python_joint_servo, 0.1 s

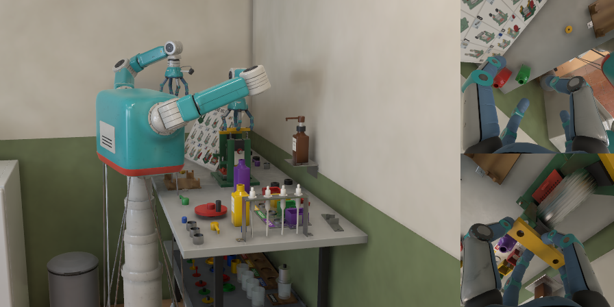R joints 107 48 -80 105 113 -86 95, 399 -103 241, -2 1 -100, 96 -29 -3, 93, tips 0 -49 123, 17 0 123, 0 57 123, -14 0 122. L joints 91 93 -50 120 -56 110 -34, 310 348 344, -1 0 -100, -1 -100 0, 38, tips 0 25 123, 63 0 123, 0 -27 123, -63 0 123. Torso joints 456. Base. Camera -792 -2230 646, 47 86 -21, 88 -48 0
right.servo_j([1.863, 0.845, -1.399, 1.833, 1.973, -1.508, 1.650])
right.gripper.move(0.093)
right.move_thumb(0.000, -0.049, 0.123)
right.move_index(0.017, 0.000, 0.123)
right.move_middle(0.000, 0.057, 0.123)
right.move_ring(-0.014, 0.000, 0.122)
left.servo_j([1.588, 1.629, -0.871, 2.092, -0.971, 1.923, -0.598])
left.gripper.move(0.038)
left.move_thumb(0.000, 0.025, 0.123)
left.move_index(0.063, 0.000, 0.123)
left.move_middle(0.000, -0.027, 0.123)
left.move_ring(-0.063, 0.000, 0.123)
torso.move(0.456)
base.move(0.000, 0.000, 0.000)

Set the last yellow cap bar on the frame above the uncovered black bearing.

right.servo_j([1.856, 0.842, -1.408, 1.841, 1.953, -1.504, 1.650])
right.gripper.move(0.079)
right.move_thumb(0.000, -0.015, 0.114)
right.move_index(-0.020, 0.002, 0.094)
right.move_middle(-0.002, 0.008, 0.112)
right.move_ring(0.020, 0.002, 0.096)
base.move(0.000, 0.000, 0.001)
